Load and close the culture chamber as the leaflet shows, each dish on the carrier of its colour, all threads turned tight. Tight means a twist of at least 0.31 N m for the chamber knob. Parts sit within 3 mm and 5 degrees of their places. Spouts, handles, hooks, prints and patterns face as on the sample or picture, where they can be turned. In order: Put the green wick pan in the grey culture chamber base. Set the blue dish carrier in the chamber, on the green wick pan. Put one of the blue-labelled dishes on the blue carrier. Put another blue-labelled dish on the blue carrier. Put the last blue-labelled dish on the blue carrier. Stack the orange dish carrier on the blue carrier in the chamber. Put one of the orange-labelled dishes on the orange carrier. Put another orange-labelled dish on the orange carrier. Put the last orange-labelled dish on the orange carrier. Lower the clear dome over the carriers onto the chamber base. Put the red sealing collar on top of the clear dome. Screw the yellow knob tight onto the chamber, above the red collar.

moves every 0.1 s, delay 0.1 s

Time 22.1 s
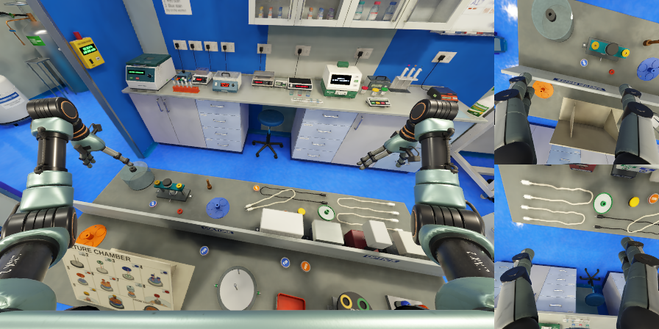C548 R633621357502600505400502500126t500425646i512574647m488574647e609592283 L368618359497600509600503500126t500575645i512426647m488426647e390592282 E500548

R492515495497503501500t500506500i500494500m500494500 L500499498
R485532494495506502500t500512500i500488500m500488500
R480543493496508501500i500489500m500489500
R478546491498509500500t500510499i500490499m500490499
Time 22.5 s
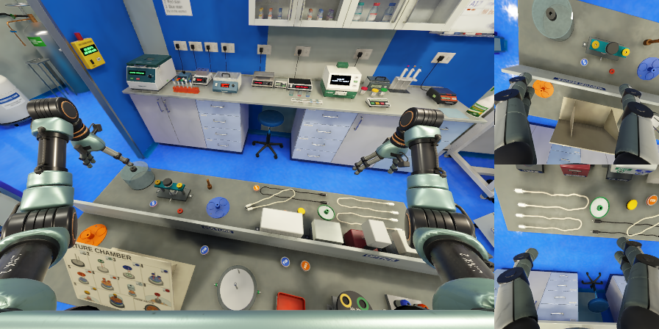C548 R628630356500600501400500506115t500433646i512565647m488565647e608595283 L368618359497600509600503500126t500575645i512426647m488426647e390592283 E500548

R476548489500509500500t500507500i500489500m500489500
R477548487501509501500t500506500i500489500m500489500
R478547488500509501500t500506500i500488500m500488500
R478547489500509500500t500506500i500489500m500489500
